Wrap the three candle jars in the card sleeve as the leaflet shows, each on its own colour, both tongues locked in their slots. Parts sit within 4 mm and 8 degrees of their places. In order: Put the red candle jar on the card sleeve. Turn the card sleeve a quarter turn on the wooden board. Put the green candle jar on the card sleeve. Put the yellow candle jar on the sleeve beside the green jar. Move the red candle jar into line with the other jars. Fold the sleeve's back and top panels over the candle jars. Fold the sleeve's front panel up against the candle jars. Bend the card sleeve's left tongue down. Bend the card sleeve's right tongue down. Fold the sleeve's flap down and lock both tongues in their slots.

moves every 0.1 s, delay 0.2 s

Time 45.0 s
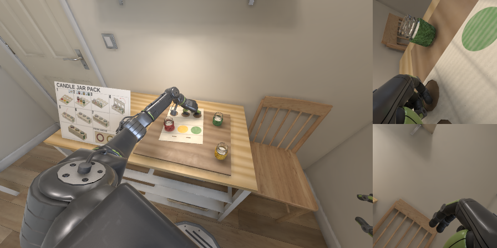C543 R618597271519564574515423562047t515516624i524577625m506577625r490541566l479539559e607552152 L506632411505593537401501511024t516481606i517426607m506456575r490460566l478461559e443589334 E534544

hold
Li500504501
Lt500497501i500504501
Li500504501
Lt500497500i500505500
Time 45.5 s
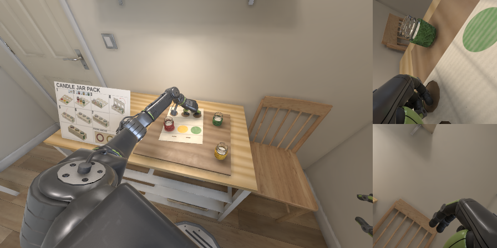C543 R618597271519564574516423562047t515516624i524577625m506577625r490541566l479539559e607552152 L507631410505593537401501511018t517476606i517429607m506456575r490460566l478461559e443589334 E534544

Lt501497500i501505500
Li501505500
Lt500502500i500501500
Lt500499499i500503499m500500498r500500499
Lt500496498i501506498m500500497r500500497l501500497
Lt500494498i501508498
